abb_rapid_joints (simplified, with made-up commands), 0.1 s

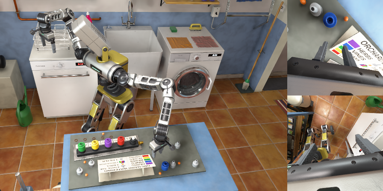R joints 19 133 17 111 -35 104 -152, 251 -316 418, 0 0 -100, 0 -100 0, 110. L joints 46 114 -70 85 -71 71 -129, 213 649 117, 0 -1 -100, 98 -18 0, 42. Torso joints 390. Base. Camera 991 1098 1316, -60 -46 -65, -66 75 8
T_ROB_R: MoveAbsJ [18.6,133.3,17.3,111.1,-35.5,103.9,-152.2], v10, fine, tool0;
T_ROB_R: g_MoveTo 110.0;
T_ROB_L: MoveAbsJ [46.4,113.5,-70.1,84.9,-70.6,71.4,-129.5], v10, fine, tool0;
T_ROB_L: g_MoveTo 41.8;
Set_torso [390.1];
Set_base [0.0,0.0,0.0];

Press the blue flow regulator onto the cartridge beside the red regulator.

T_ROB_R: MoveAbsJ [18.6,133.4,17.3,111.1,-35.5,103.9,-152.2], v10, fine, tool0;
T_ROB_L: MoveAbsJ [46.7,109.8,-72.6,73.5,-69.3,71.6,-142.8], v500, fine, tool0;
